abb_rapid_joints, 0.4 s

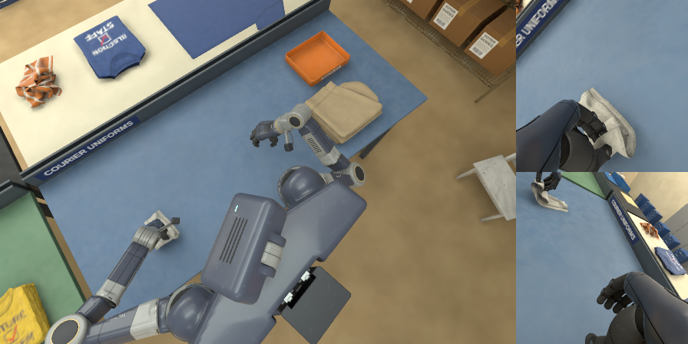R joints 106 54 -71 118 86 -90 -33, 333 -346 973, 0 0 -100, 79 61 0, 44, tips 15 17 124, 21 76 125, 4 76 125, -13 77 122, -28 79 109. L joints 51 95 -118 114 66 -54 58, 391 184 869, -32 11 -94, -91 23 34, 5, tips 16 -41 122, 21 -60 125, 4 -61 124, -13 -57 121, -27 -59 110. Torso joints 582. Base. Camera 17 27 2016, 23 -24 -94, -74 -67 -1
T_ROB_R: MoveAbsJ [106.3,54.5,-71.3,117.7,85.5,-89.9,-33.2], vmax, fine, tool0;
T_ROB_R: g_MoveTo 43.8;
T_ROB_R: Set_thumb [15.2,17.3,124.5];
T_ROB_R: Set_index [21.2,75.9,125.3];
T_ROB_R: Set_middle [4.1,76.3,125.4];
T_ROB_R: Set_ring [-12.5,76.9,122.1];
T_ROB_R: Set_little [-27.7,78.6,108.9];
T_ROB_L: MoveAbsJ [50.7,95.2,-117.5,114.0,66.0,-53.5,58.2], vmax, fine, tool0;
T_ROB_L: g_MoveTo 4.8;
T_ROB_L: Set_thumb [16.0,-41.0,122.5];
T_ROB_L: Set_index [21.1,-60.5,124.8];
T_ROB_L: Set_middle [4.2,-61.1,124.5];
T_ROB_L: Set_ring [-12.8,-57.0,121.2];
T_ROB_L: Set_little [-27.2,-58.9,109.5];
Set_torso [581.9];
Set_base [0.0,0.0,0.0];

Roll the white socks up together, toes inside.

T_ROB_R: MoveAbsJ [106.1,54.8,-71.0,117.8,85.9,-90.0,-33.0], vmax, fine, tool0;
T_ROB_R: g_MoveTo 44.0;
T_ROB_R: Set_thumb [15.3,17.1,124.5];
T_ROB_R: Set_middle [4.1,76.2,125.4];
T_ROB_R: Set_ring [-12.5,77.1,122.1];
T_ROB_R: Set_little [-27.6,78.5,108.9];
T_ROB_L: MoveAbsJ [40.8,95.9,-115.1,98.2,90.5,-63.5,42.5], vmax, fine, tool0;
T_ROB_L: g_MoveTo 0.0;
T_ROB_L: Set_thumb [17.1,-57.3,115.4];
T_ROB_L: Set_index [20.4,-49.1,120.9];
T_ROB_L: Set_middle [4.5,-56.8,122.8];
T_ROB_L: Set_ring [-12.8,-56.7,121.1];
Set_torso [579.9];
Set_base [0.1,0.0,0.0];
